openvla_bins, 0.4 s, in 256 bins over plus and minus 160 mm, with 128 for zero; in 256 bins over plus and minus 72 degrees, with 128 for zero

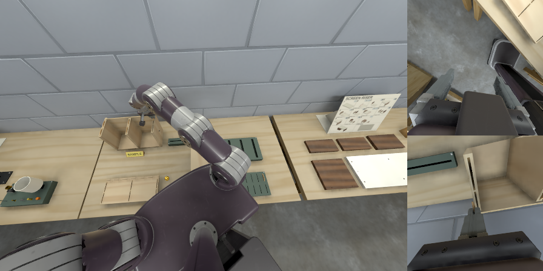R -330 -127 882, -4 18 98, -100 8 -5, 2. L -473 495 475, 0 50 87, 82 -49 29, 94. Base. Head -34 60. Camera 1738, 0 -50 -87

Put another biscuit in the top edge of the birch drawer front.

124 131 130 128 129 129 1 128 128 128 128 128 128 255 128 128 128 128 128
